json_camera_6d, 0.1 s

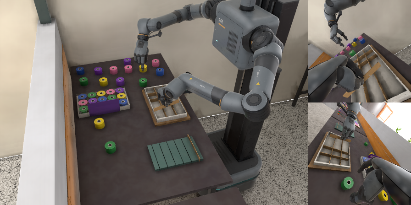R -62 -221 1606, 1 76 65, -30 63 -72, 41, tips 17 7 124, 27 85 125, 6 44 75, -13 40 67. L 63 6 1426, -3 71 70, 36 66 -66, 0, tips 17 -42 122, 24 -54 124, 6 -52 124, -14 -42 56. Base. Camera 997, -1 -76 -65
{"right": {"position": [-0.062, -0.221, 1.606], "rotation": [0.954, 0.186, -0.236, -0.300, 0.628, -0.718], "gripper": 0.041, "thumb": [0.017, 0.007, 0.124], "index": [0.027, 0.085, 0.125], "middle": [0.006, 0.044, 0.075], "ring": [-0.013, 0.040, 0.067]}, "left": {"position": [0.063, 0.006, 1.426], "rotation": [0.933, -0.229, 0.276, 0.357, 0.665, -0.656], "gripper": 0.000, "thumb": [0.017, -0.042, 0.122], "index": [0.024, -0.054, 0.124], "middle": [0.006, -0.052, 0.124], "ring": [-0.014, -0.042, 0.056]}, "base": [0.000, 0.000, 0.000]}

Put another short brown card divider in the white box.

{"right": {"position": [-0.062, -0.221, 1.606], "rotation": [0.954, 0.185, -0.236, -0.299, 0.627, -0.719], "gripper": 0.040, "thumb": [0.017, 0.008, 0.124], "index": [0.027, 0.085, 0.125], "middle": [0.006, 0.044, 0.075], "ring": [-0.013, 0.040, 0.066]}, "left": {"position": [0.062, -0.018, 1.452], "rotation": [0.975, -0.141, 0.175, 0.223, 0.699, -0.680], "gripper": 0.000, "thumb": [0.022, -0.074, 0.104], "index": [0.023, -0.036, 0.116], "middle": [0.006, -0.035, 0.113], "ring": [-0.013, -0.042, 0.057]}, "base": [0.000, 0.000, 0.000]}
